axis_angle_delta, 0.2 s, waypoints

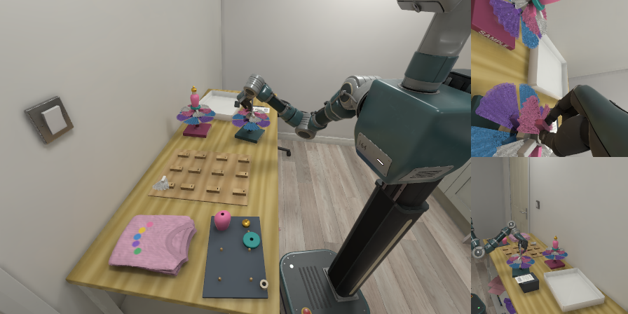R 336 -591 173, -40 -33 -85, 57 -82 5, 0, tips 15 37 124, 17 57 125, 7 45 63, -10 43 56, -22 42 51. Base. Camera 526 435 634, -10 -79 -60, -99 11 2

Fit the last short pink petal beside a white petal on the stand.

position: -0.3 0.2 -0.7; rotation: 0.65 0.66 -0.38 0.3; thumb: 0.2 1.2 -0.4; index: 0.1 -1.0 -0.4; middle: 0.0 -0.1 0.0; ring: 0.0 0.0 0.0; little: 0.1 -0.1 0.1
